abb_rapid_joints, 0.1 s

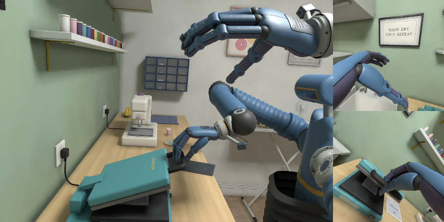R joints 122 -10 -88 101 -134 87 -85, 549 425 192, 45 17 -88, 81 32 48, 6, tips 14 27 146, 24 49 142, 6 47 142, -11 54 138. L joints 36 78 48 113 63 -92 64, 436 721 512, 83 -18 -53, -45 -78 -43, 116, tips 15 27 139, 23 -111 142, 6 -111 142, -11 -111 137. Torso joints 224. Camera 369 1157 508, 31 -93 -20, -94 -33 6
T_ROB_R: MoveAbsJ [122.2,-9.8,-87.9,101.3,-134.4,86.6,-85.1], vmax, fine, tool0;
T_ROB_R: g_MoveTo 5.7;
T_ROB_R: Set_thumb [13.8,27.3,146.1];
T_ROB_R: Set_index [23.7,48.5,142.3];
T_ROB_R: Set_middle [6.0,47.4,142.2];
T_ROB_R: Set_ring [-10.6,54.3,138.3];
T_ROB_L: MoveAbsJ [36.0,78.3,48.4,112.8,63.0,-92.3,64.5], vmax, fine, tool0;
T_ROB_L: g_MoveTo 116.2;
T_ROB_L: Set_thumb [15.1,26.8,138.8];
T_ROB_L: Set_index [23.1,-110.9,142.2];
T_ROB_L: Set_middle [6.0,-110.8,142.1];
T_ROB_L: Set_ring [-10.6,-111.5,137.5];
Set_torso [223.6];

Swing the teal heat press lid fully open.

T_ROB_R: MoveAbsJ [127.1,-9.5,-87.9,96.4,-131.4,82.3,-87.1], vmax, fine, tool0;
T_ROB_R: g_MoveTo 0.0;
T_ROB_R: Set_thumb [18.1,68.4,137.6];
T_ROB_R: Set_index [17.6,26.1,128.5];
T_ROB_R: Set_middle [5.2,36.5,134.5];
T_ROB_R: Set_ring [-10.2,47.2,134.8];
T_ROB_L: MoveAbsJ [35.9,78.2,48.3,112.7,62.9,-92.2,64.4], vmax, fine, tool0;
